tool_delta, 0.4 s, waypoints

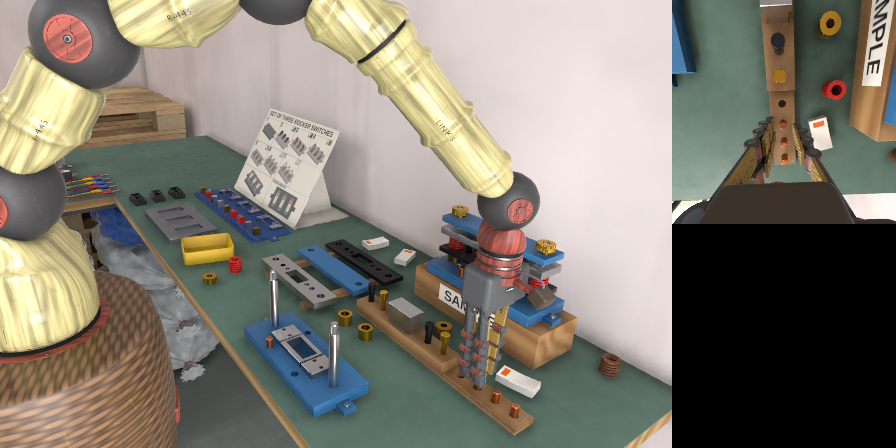R 242 513 660, 0 100 0, 83 0 56, 28. Base. Camera 570, 1 38 92, 100 -2 0

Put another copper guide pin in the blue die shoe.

R500499513500500500500 B500500500
